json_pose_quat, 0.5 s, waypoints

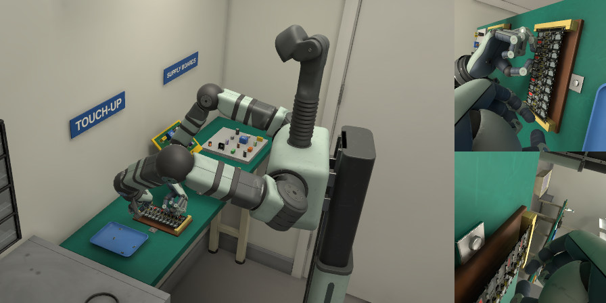R 430 -36 37, 24 76 -61, -95 31 1, 3, tips 14 28 91, 15 51 92, 6 36 62, -8 34 55. L 521 31 77, 37 -15 -92, 52 85 7, 4, tips 14 -27 91, 15 -51 92, 5 -37 62, -8 -34 55. Base. Camera 89 1257 1049, 11 -86 -49, -98 -18 8
{"right": {"position": [0.430, -0.036, 0.037], "rotation": [0.357, -0.525, 0.726, 0.262], "gripper": 0.003, "thumb": [0.014, 0.028, 0.091], "index": [0.015, 0.051, 0.092], "middle": [0.006, 0.036, 0.062], "ring": [-0.008, 0.034, 0.055]}, "left": {"position": [0.521, 0.031, 0.077], "rotation": [0.203, 0.272, 0.941, -0.021], "gripper": 0.004, "thumb": [0.014, -0.027, 0.091], "index": [0.015, -0.051, 0.092], "middle": [0.005, -0.037, 0.062], "ring": [-0.008, -0.034, 0.055]}, "base": [0.000, 0.000, 0.000]}

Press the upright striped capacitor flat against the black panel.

{"right": {"position": [0.430, -0.036, 0.038], "rotation": [0.315, -0.427, 0.829, 0.177], "middle": [0.005, 0.036, 0.062]}, "left": {"middle": [0.005, -0.037, 0.063]}}
